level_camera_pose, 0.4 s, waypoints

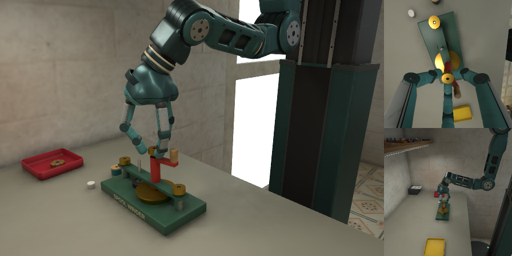R -74 208 524, 1 100 1, 100 -1 0, 25, tips 0 -23 153, 17 10 152, -17 10 153. Base. Camera 340, 0 31 95, 100 0 0
R482552381501600501600499500025t500500500i500500500m500500500 B500500500

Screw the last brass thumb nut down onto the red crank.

R482553381501600500595499469007t500506498i493496497m509495496
